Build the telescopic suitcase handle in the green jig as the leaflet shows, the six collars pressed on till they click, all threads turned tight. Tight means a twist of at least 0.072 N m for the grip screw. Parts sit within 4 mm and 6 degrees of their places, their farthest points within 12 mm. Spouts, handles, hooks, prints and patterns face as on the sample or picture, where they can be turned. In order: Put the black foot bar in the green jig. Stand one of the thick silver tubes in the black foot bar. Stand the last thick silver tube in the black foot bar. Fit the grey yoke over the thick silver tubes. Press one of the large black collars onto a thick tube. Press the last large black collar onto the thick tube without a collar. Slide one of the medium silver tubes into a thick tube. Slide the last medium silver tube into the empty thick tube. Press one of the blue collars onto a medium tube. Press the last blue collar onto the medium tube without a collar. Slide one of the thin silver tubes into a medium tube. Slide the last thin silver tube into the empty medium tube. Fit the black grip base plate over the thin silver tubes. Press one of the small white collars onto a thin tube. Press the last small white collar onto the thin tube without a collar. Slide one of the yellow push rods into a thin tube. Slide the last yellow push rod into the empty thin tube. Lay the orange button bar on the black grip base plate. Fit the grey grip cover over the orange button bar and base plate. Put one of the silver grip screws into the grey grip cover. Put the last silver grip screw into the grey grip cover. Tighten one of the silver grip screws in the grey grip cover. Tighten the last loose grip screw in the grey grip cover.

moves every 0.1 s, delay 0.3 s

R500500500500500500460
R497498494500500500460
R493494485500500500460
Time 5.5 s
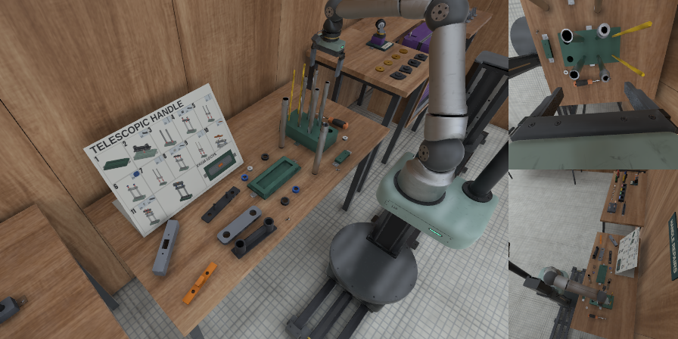C548 R575658532500600500427500569110e633578466

R487489474500501500466
R483485464
R479483457
R478483454
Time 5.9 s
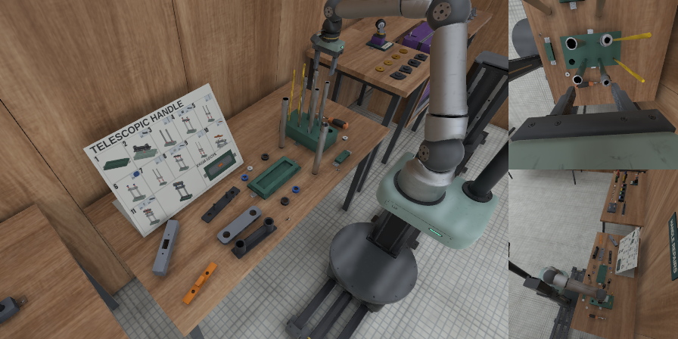C548 R573656527500600500428500569050e633577464

R478487454500501500500
R478492453
R477498453e497494482
R477504453499501500500e497496486
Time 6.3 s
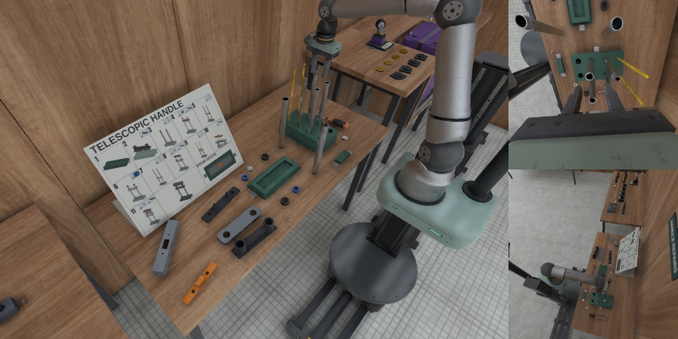C548 R564649508500600500428500570040e631571453

R478511454e494497489
R478517455e492498491
R479522457500501500500e491500495
R480525458e489502498
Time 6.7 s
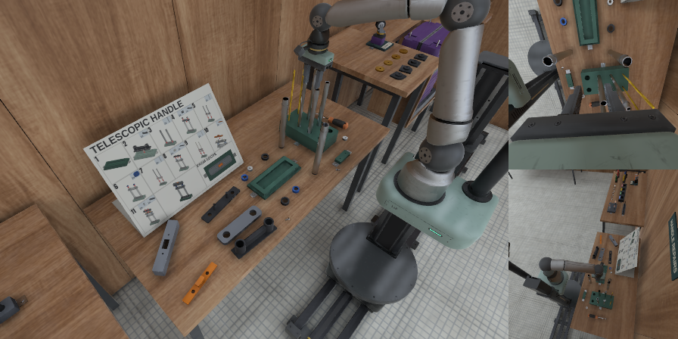C548 R553650485500600500429500571040e629568442

R480526458e487503501
R480526458
R481526459500501500500
R480526459
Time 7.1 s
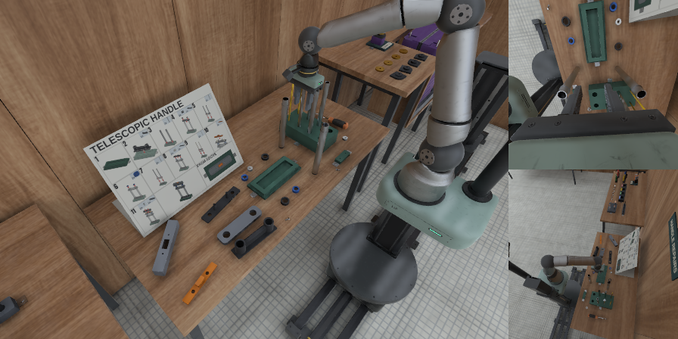C548 R545660469500600500430500572040e625568441

R480526458
R480526458
R480526458500501501500
R480526459e471513502
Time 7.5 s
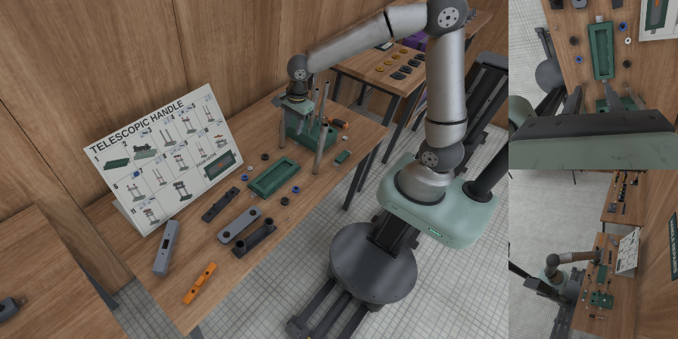C548 R536671450500600500431500572040e617570442

R480526458500501500500
R480526459
R480525458
R480525459499501500500
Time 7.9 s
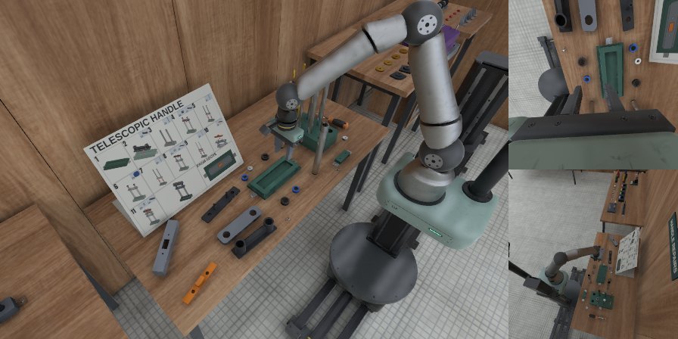C548 R527683432500600501432500573040e605575442

R479526458
R480527458500501501500
R481526458
R480525459e470524482
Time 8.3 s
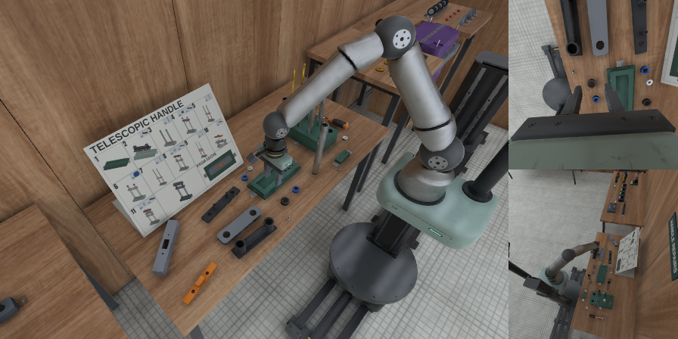C548 R519694413501600500433501574040e590583438

R480525460500501500500e471526482
R481525461
R486524469
R492522483
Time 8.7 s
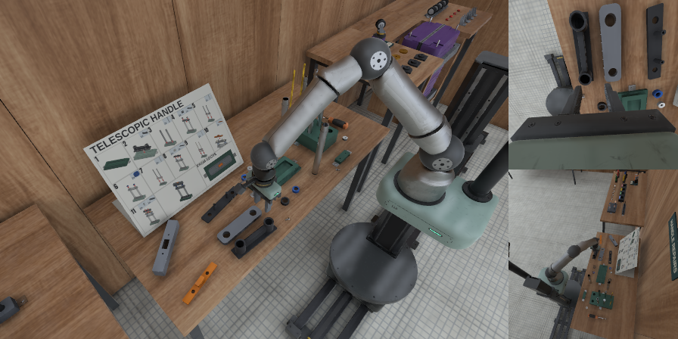C548 R509707393500600500434500575040e573595428

R496515494
R499507498
hold
hold
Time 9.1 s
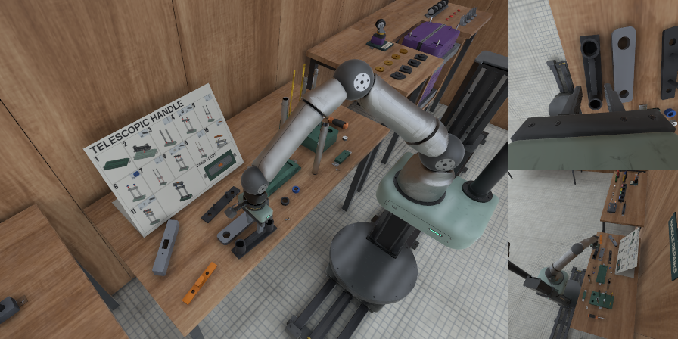C548 R505716384501600500434500575040e567602422

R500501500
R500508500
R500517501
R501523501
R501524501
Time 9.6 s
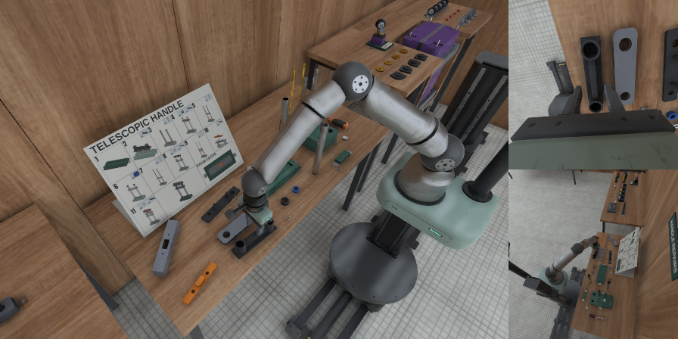C548 R505717384500600500434500575040e566603422

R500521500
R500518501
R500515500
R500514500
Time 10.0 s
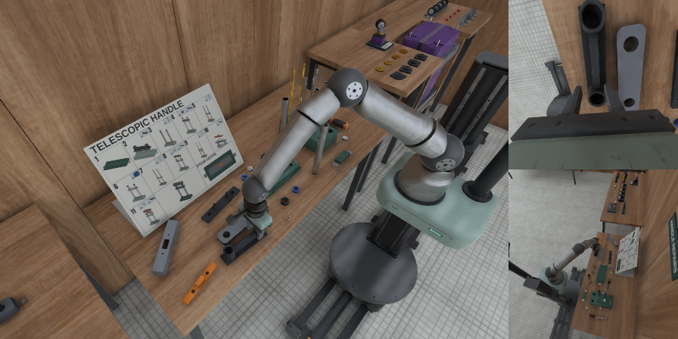C548 R505727384500600500434500575040e562609420

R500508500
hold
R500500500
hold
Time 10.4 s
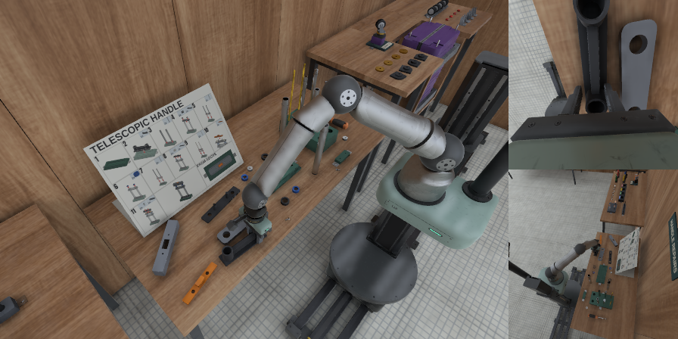C548 R505733384500600500434500575040e560612420

R500499500
R500490500
R500480500e507489506
R498468498500501500500
R494462495
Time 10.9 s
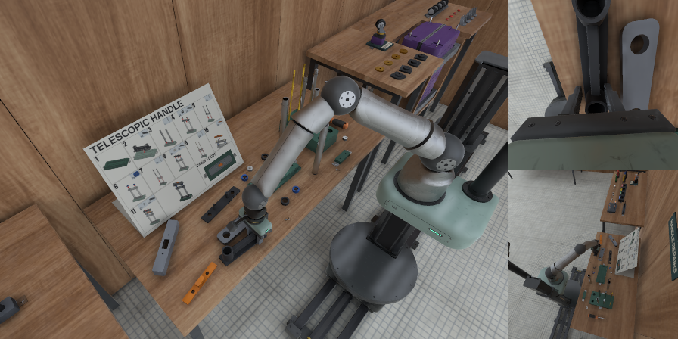C548 R505733384500600500434500575040e560613420

R485465488500503500500
R477475483500505500500
R479491484500504500500
R487504490500503500500
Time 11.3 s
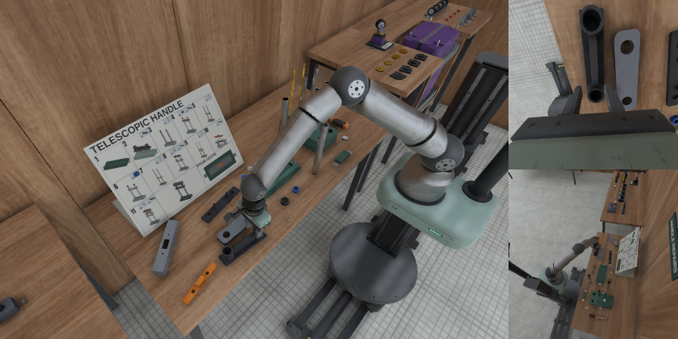C548 R503719382500600500435500576040e564606421

R494506496
hold
hold
hold
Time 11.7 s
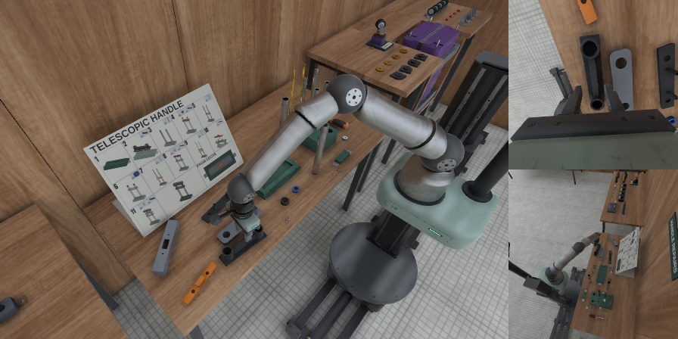C548 R495716376500600500439500580040e561610416

R500510501500499500500
R500519501500498500500
R500525501499498500500
R500524502499498500500
R499522502e493514502
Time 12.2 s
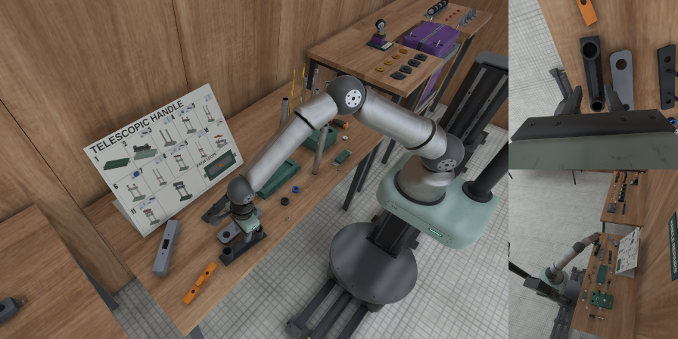C548 R495717377500600500439500579040e561610416

R500519500e494513501
R500516500e495510499
R500514500e496508498
R500508500e498504498
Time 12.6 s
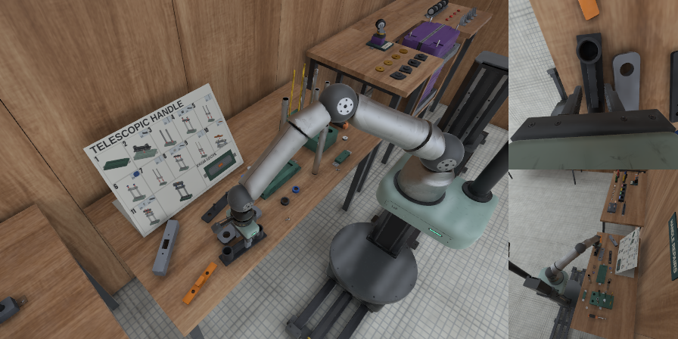C548 R495728377500600499437501577040e558616416

Re499502500
hold
hold
R500501500500500500460
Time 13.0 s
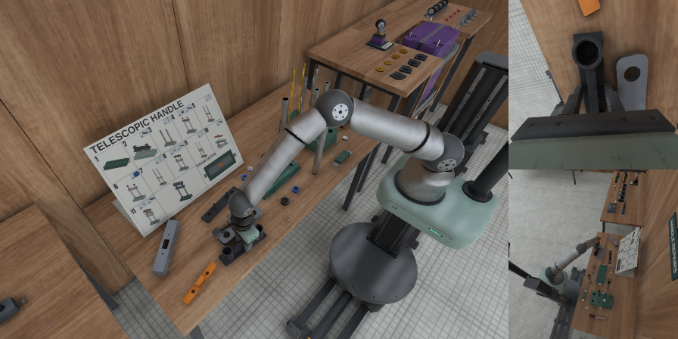C548 R495734377500600499437501578040e556620415

hold
R500500500
hold
hold
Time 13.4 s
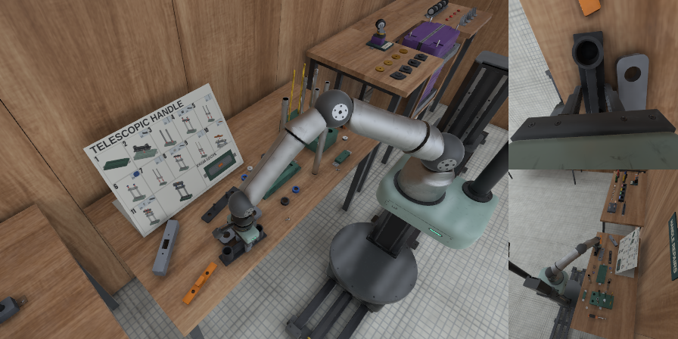C548 R495734377500600499437500578013e556620416

hold
R500488501
R502478505500499500500
R508477521
R515483539500498500500
R519485548500498500500
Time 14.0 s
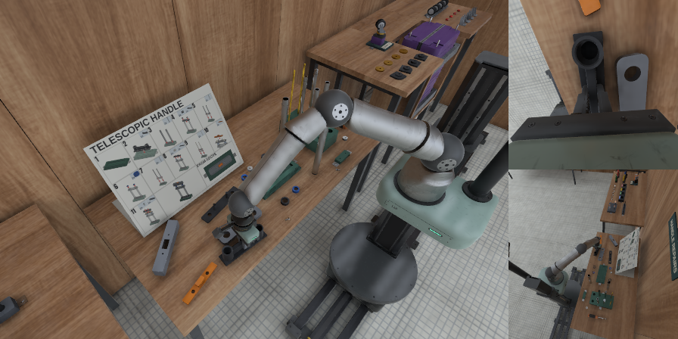C548 R495732377500600499437501578013e557619416

R520486549500498500500
R519487549500498500500e520480533
R519486549500498499500e521482533
R519486549500498499500e523483530
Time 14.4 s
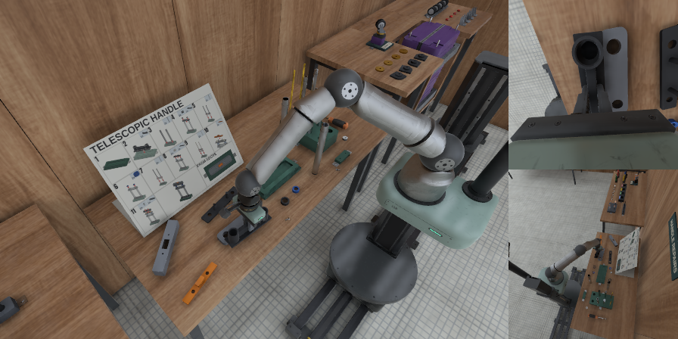C548 R502723394499600499435500576013e565606429

R519487549500498500500e524484527
R519488550500498500500e525485526
R520489550501498500500e524488526
R520496550501498500500e522492526
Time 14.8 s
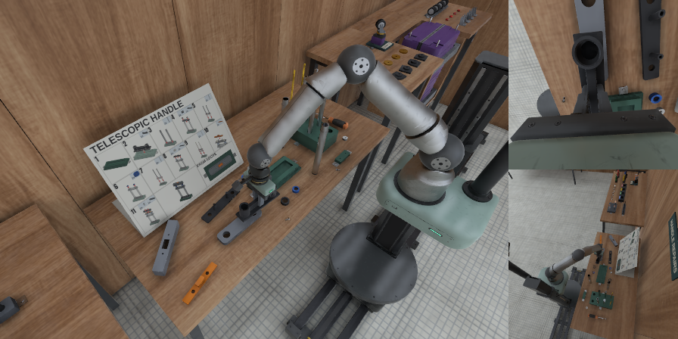C548 R509718413500600499432500574013e573600439

R520503550500498500500
R519510548500498499500
R517514543500498500500
R512516531500498500500
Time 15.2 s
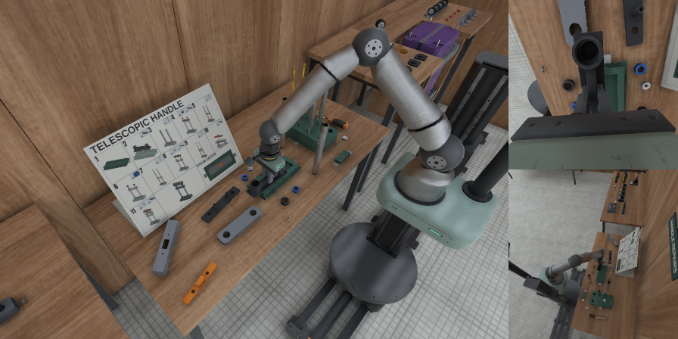C548 R519714438499600500430500571013e585594454

R507515519
R503509508
hold
R500500500
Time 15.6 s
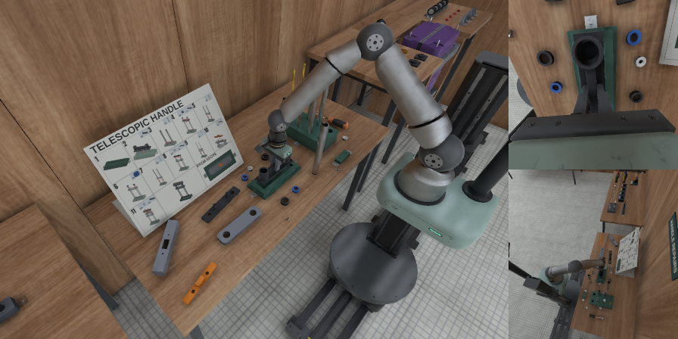C548 R525719454500600499428500569013e588596461

hold
hold
hold
R500505500
R500511500
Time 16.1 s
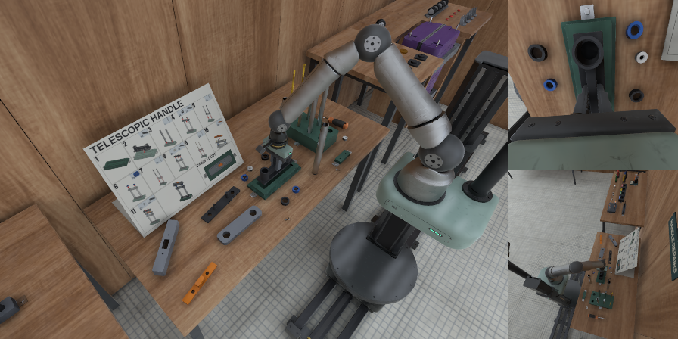C548 R525722456500600500428500569013e588597462

R500513500
R500510500
R500506500
hold
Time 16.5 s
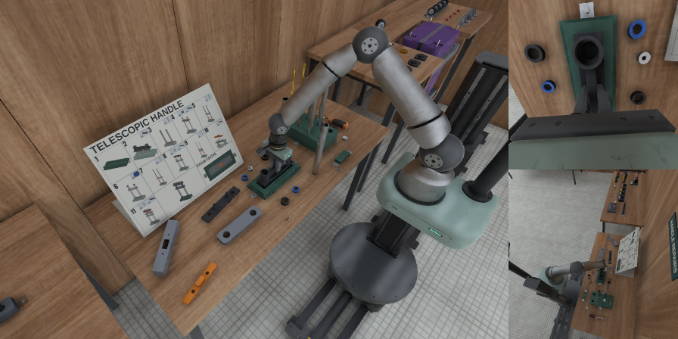C548 R525725456500600500428500569013e586599462

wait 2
R500501500
R500503500
R500505500
R500505500
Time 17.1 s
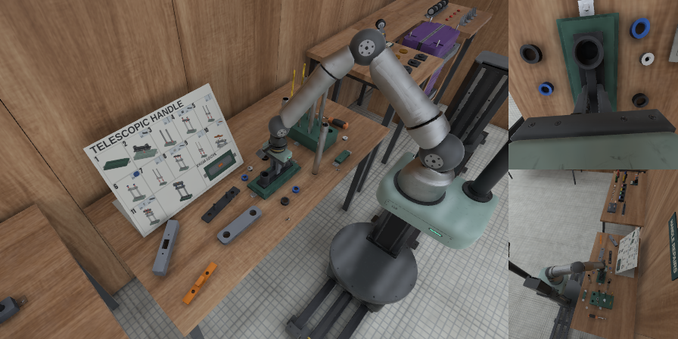C548 R525727456500600500428500569013e585600462

R500505500
R500505500
R500505500
hold
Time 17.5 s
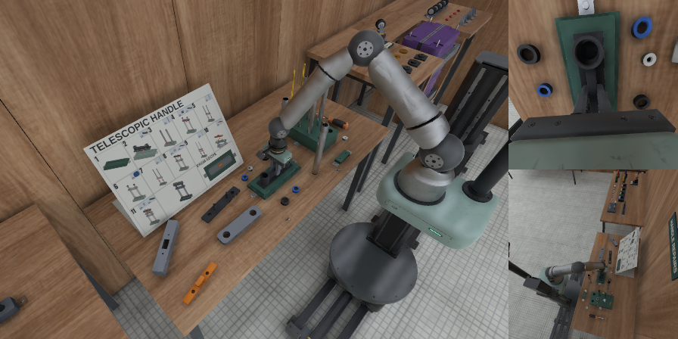C548 R525729456500600500428500569013e584602462

hold
R500501500500500500510
R500501499500500500509
hold
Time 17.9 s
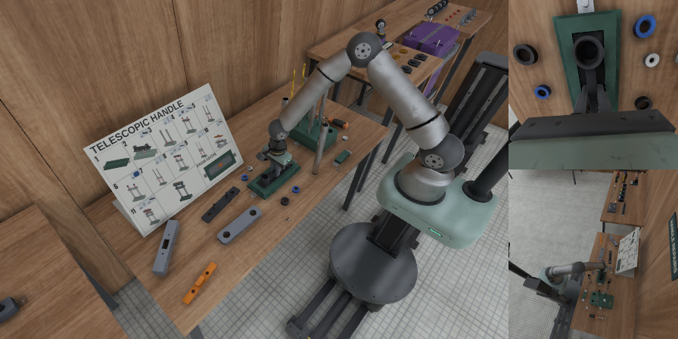C548 R525731456500600500428500569013e583602462

hold
hold
hold
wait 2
R500488501
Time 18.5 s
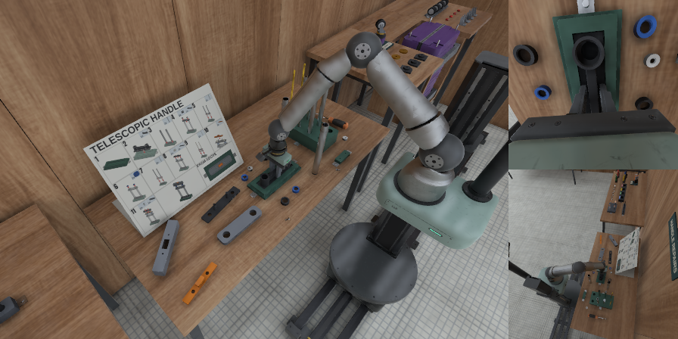C548 R525731456500600500428500569022e583603462

R500477501
R500473500
R500477500e513489501
R500486499e508494502
R500496500
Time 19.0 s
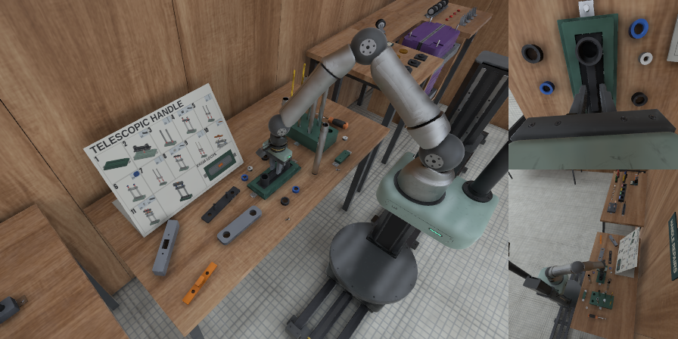C548 R525725456500600500428500569022e585600462

hold
hold
R505491501500500500524
R510480502
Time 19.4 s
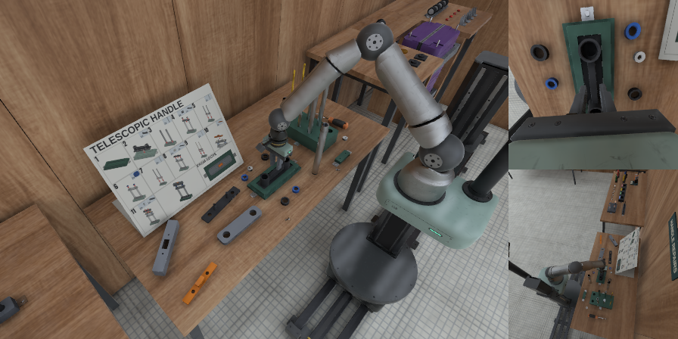C548 R525720456500600500428500569022e589596462

R516468503
R519461503
R522456504
R523455504
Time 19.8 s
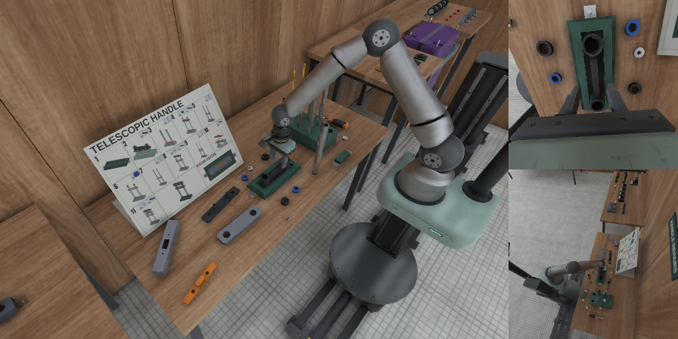C548 R528714456500600500428500569046e592593461

R524455504
R524455503e537476482
R525457504
R529459505
